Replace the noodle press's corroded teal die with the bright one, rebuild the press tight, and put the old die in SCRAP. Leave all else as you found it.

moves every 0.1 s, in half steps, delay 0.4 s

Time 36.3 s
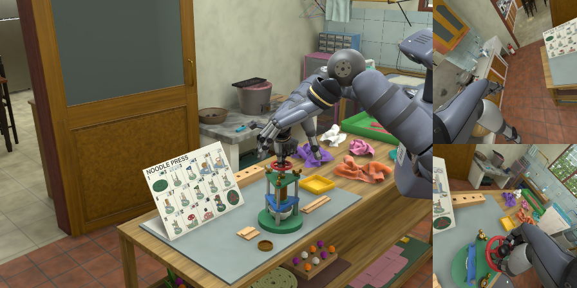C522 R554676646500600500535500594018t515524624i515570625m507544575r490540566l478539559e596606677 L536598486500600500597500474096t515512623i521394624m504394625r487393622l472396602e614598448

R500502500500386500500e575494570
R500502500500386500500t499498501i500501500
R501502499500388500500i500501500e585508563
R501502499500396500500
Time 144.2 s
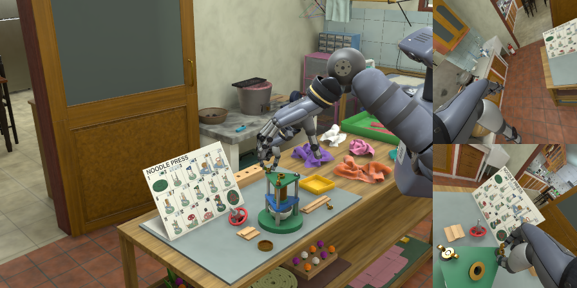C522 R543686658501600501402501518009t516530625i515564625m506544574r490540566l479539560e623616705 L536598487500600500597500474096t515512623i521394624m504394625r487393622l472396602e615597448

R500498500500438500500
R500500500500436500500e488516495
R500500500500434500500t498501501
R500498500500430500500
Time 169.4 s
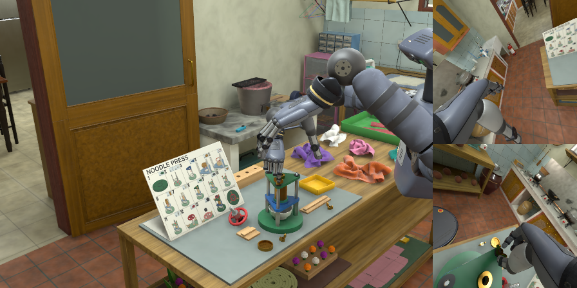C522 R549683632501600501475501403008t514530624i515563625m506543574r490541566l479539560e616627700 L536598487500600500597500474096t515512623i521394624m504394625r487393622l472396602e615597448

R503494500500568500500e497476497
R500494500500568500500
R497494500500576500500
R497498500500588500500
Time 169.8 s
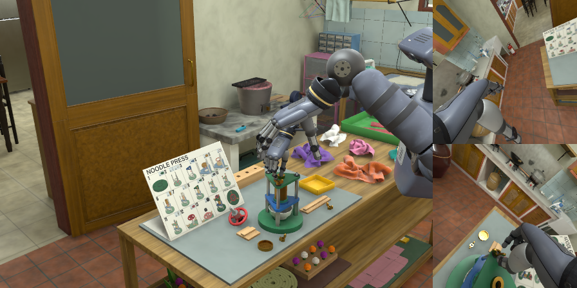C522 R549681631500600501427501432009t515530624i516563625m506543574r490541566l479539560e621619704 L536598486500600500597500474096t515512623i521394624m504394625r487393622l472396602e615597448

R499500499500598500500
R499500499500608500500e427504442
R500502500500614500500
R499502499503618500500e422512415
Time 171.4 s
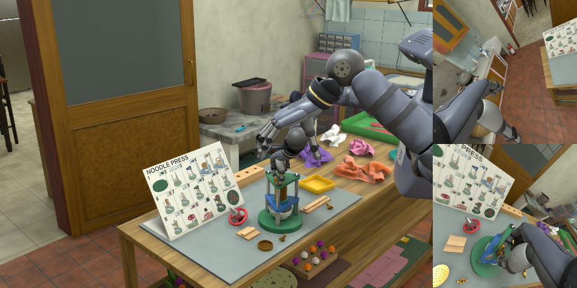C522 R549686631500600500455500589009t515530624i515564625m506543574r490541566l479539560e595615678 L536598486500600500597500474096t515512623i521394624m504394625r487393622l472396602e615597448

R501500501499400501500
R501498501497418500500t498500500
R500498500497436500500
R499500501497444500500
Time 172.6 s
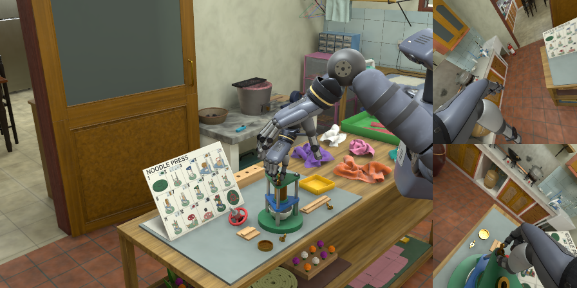C522 R549686631501600500432501427010t515529624i515564626m506543574r490541566l479539560e618610701 L536598486500600500597500474096t515512623i521394624m504394625r487393622l472396602e615597448

R500502500500404500500t498501500
R500500500500444500500
Rt499502500
R501500501501498501500
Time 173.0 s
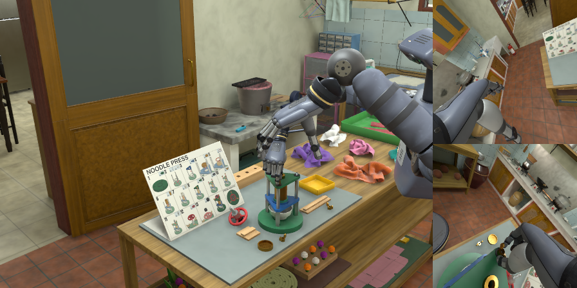C522 R549686631501600500475500403010t515529625i515565626m506543574r490541566l479539560e616627700 L536598487500600500597500474096t515512623i521394624m504394625r487393622l472396602e615597448

hold
hold
Rt500501499
R500500500500494500500i500499500
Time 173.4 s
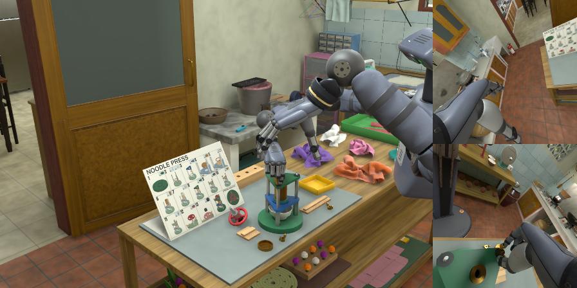C522 R549686631501600500519500402009t514529625i515563625m506543574r490541566l479539560e608631693 L536598486500600500597500474096t515512623i521394624m504394625r487393622l472396602e615597448

R500500500500468500500
R499500501500444500500
R499500499500458500500i500498499
R499498499500484500500
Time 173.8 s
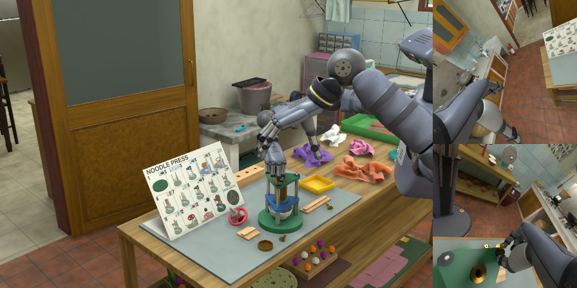C522 R549686631500600500519500402008t514530625i515563625m506543574r490541566l479539560e608631693 L536598486500600500597500474096t515512623i521394624m504394625r487393622l472396602e615597448

hold
hold
hold
R500500500i500499500
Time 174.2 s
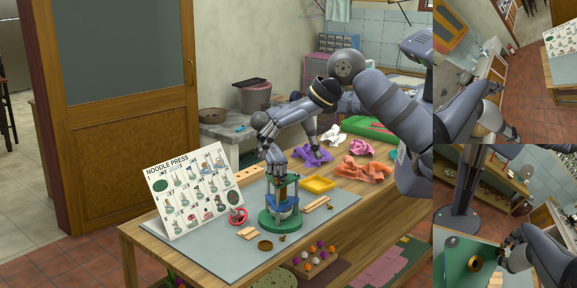C522 R549686631500600500546500411009t515530624i515564626m506543574r490541566l479539560e603632688 L536598486500600500597500474096t515512623i521394624m504394625r487393622l472396602e615597448

R500498500500526500500
R500492500500574500500e549486553
R501486501500602500500i500501500
R503484503499602501500t501500500e565472558
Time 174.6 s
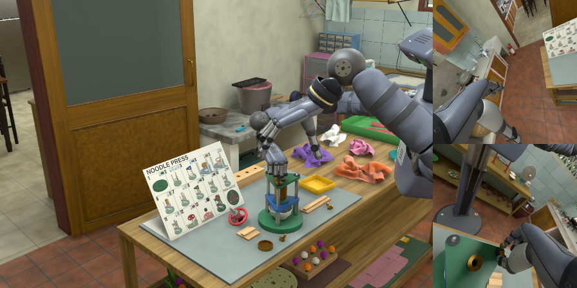C522 R549686631500600500547500412008t515530624i515563625m506543574r490541566l479539560e603632687 L536598487500600500597500474096t515512623i521394624m504394625r487393622l472396602e615597448

R503488500499594501500t501499500e557462546
R500490497499582501500e541460531
R500490497499574501500e526460517
R500490497499570499500e518464511
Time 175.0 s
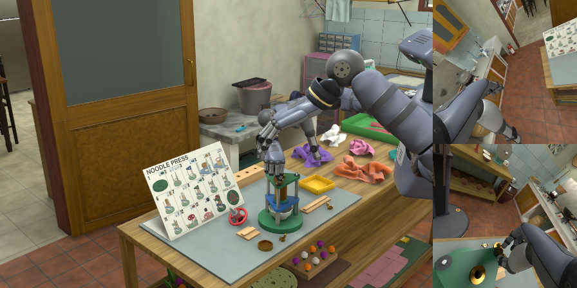C522 R549684631500600501502501400008t514531624i515563625m506543574r490541566l479539560e611629696 L536598486500600500597500474096t515512623i521394624m504394625r487393622l472396602e615597448

R500492500499568499500e510464505
R501494501500566500500
R500494500500566500500
R499494499500568500500
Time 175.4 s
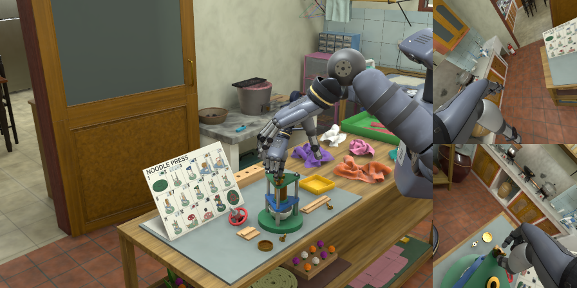C522 R549682631500600501442500419009t515530624i515563625m506543574r490541566l479539560e620621703 L536598486500600500597500474096t515512623i521394624m504394625r487393622l472396602e615597448

R499498499500580500500
R500500500500592500500
R499500501500602500500e436500452
R497500500500612500500
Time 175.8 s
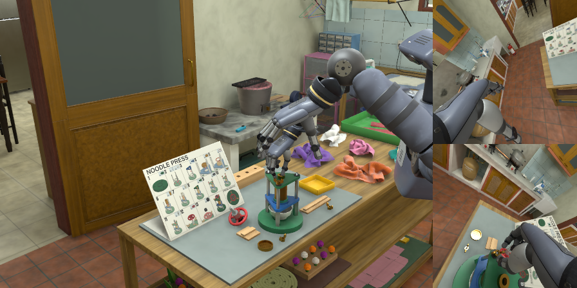C522 R549680631500600500410500457009t515530624i515563625m506543574r490541566l479539560e621616703 L536598487500600500597500474096t515512623i521394624m504394625r487393622l472396602e615597449

R499500499501616499500e420508422
R501502499500618497500e426498413
R501504499501618499500e433468407
R500510500501618499500e446478415
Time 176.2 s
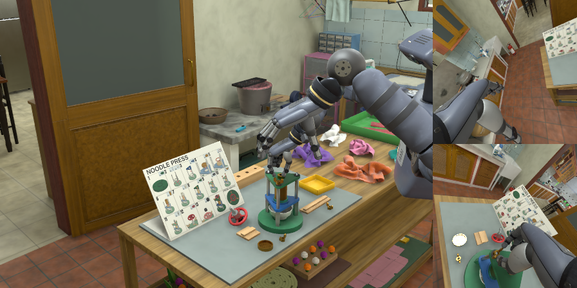C522 R549680631500600499403500523009t515530624i515563625m506543574r490541566l479539560e611617697 L536598487500600500597500474096t515512623i521394624m504394625r487393622l472396602e615597448

R500516500501588499500e465506443
R503530500500538497500e483518472
R501526501500478497500e504502507
R500512503500422500500e523480538
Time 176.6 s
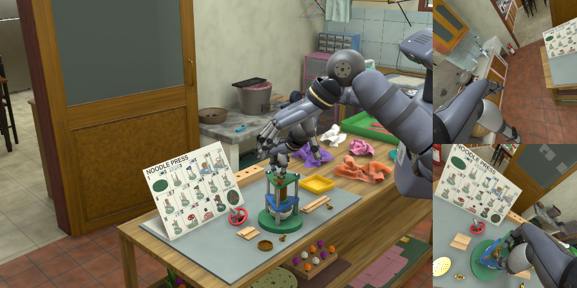C522 R549681631499600499457501590009t515530624i515563625m506543574r490541566l479539560e596615679 L536598486500600500597500474096t515512623i521394624m504394625r487393622l472396602e615597448

R501502501500392500500e541470565
R503500500500384500500
R503498500500382500500e565480579
R500500500500382500500t499500500
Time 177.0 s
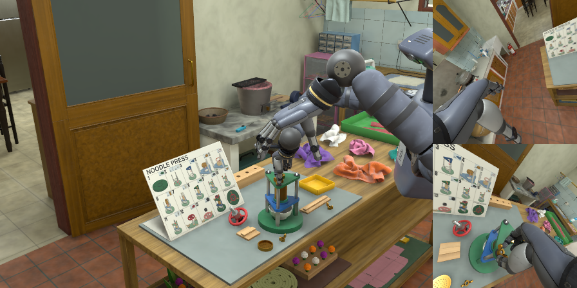C522 R549686631500600500486500599009t515530624i515563625m506543574r490541566l479539560e592616672 L536598486500600500597500474096t515512623i521394624m504394625r487393622l472396602e615597448

R500500500497388500500e573488567
R501498501497396500500t498500500
R501498501499408501500e549488537
R501500501499426501500
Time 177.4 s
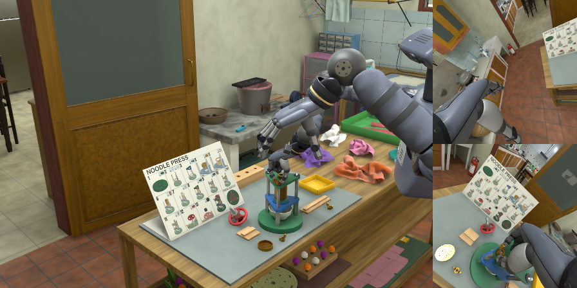C522 R549686631500600500416500554009t516529624i515564625m506543574r490541566l479539560e602611687 L536598486500600500597500474096t515512623i521394624m504394625r487393622l472396602e615597448

R500500500497442500500t497501500
R499500501499448499500
R497500503500450500500t498501501
R497500503500450500500i500498500e500516503
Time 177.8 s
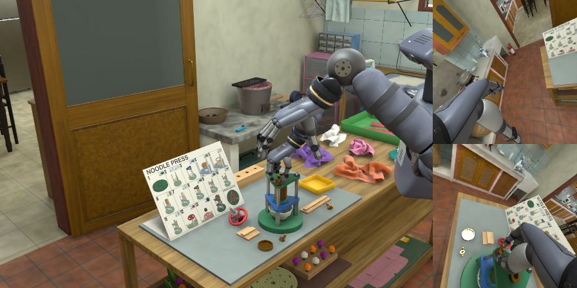C522 R549686631500600501403500477010t516529624i515564625m506543574r490541566l479539560e616608699 L536598487500600500597500474096t515512623i521394624m504394625r487393622l472396602e615597448

R499498501500448500500e506548513
R499500501499448501500i499498500e505570514
R500500500499446501500t499501499e499576508
R500500500500440500500e489576497 Le500498500
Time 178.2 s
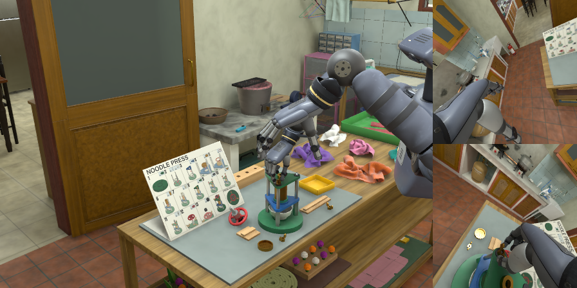C522 R549686631500600500421500439009t515530625i515565625m506543574r490541566l479539560e618605700 L536598486500600500597500474096t515512623i521394624m504394625r487393622l472396602e615597448

R500502500500420500500e473586479
R499502501500400500500
R499500501500390500500
R499498499501400501500i500498499
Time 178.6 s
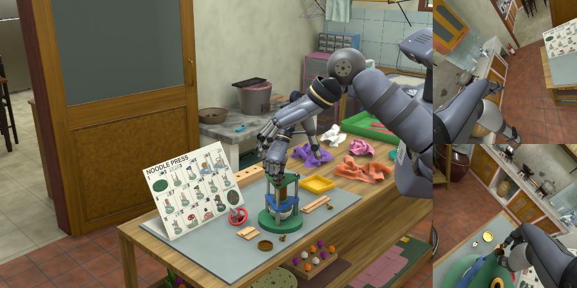C522 R549686631500600500450500413009t515530625i515564626m506543574r490541566l479539560e618618702 L536598487500600500597500474096t515512623i521394624m504394625r487393622l472396602e615597448

R499494499501480501500t499500499
R500488500503568500500e544484544
R504484504503602500500i500501500e564474561
R504484504499602501500t501500500e562472552
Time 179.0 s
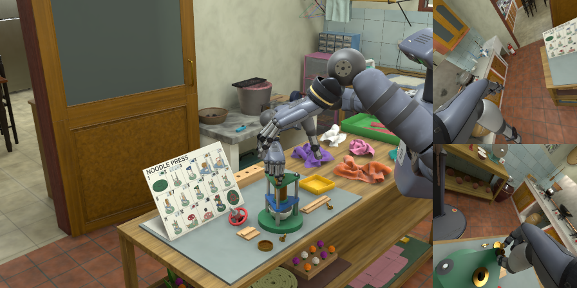C522 R549686631500600499518499402009t515530625i515564626m506543574r490541566l479539560e609631694 L536598487500600500597500474096t515512623i521394624m504394625r487393622l472396602e615597448

R501488499499592501500e550470538
R499490496499578501500e537468526
R497490497500572500500e522466515
R499490499500572500500e512462508
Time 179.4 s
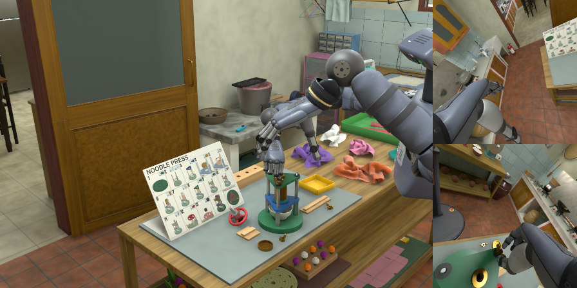C522 R549684631500600501492501400008t514530624i515562625m506543574r490541566l479539560e613629698 L536598486500600500597500474096t515512623i521394624m504394625r487393622l472396602e615597448

R503492500500570500500e501470501
R503494500500568500500e493486495
R500494500500570500500
R497498500500582500500
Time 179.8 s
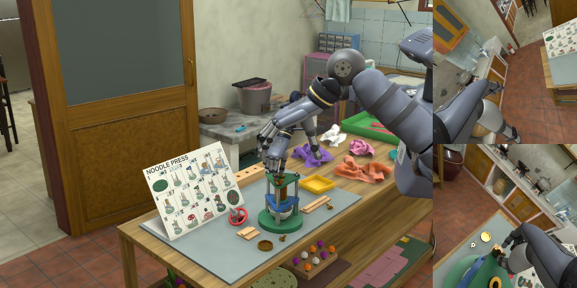C522 R549682631500600500435500424008t515530624i515563625m506543574r490541566l479539560e621622704 L536598486500600500597500474096t515512623i521394624m504394625r487393622l472396602e615597448

R496496498500592500500
R499500499500602500500e435502451
R500500500500610500500
R500500500500616500500e422510425
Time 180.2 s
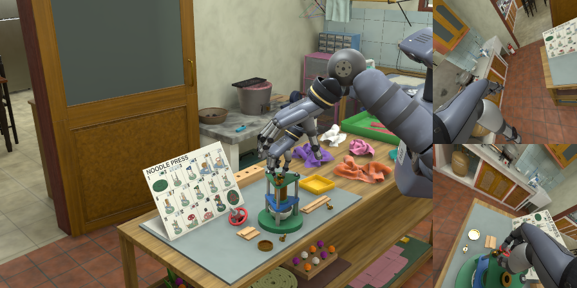C522 R549680631500600500405500467008t515530624i515563625m506543574r490541566l479539560e620619703 L536598487500600500597500474096t515512623i521394624m504394625r487393622l472396602e615597448

R499502499501618499500e422494412
R499504499502618496500e429458405
R500510500500618497500e443464412
R503518500501592499500e463498437
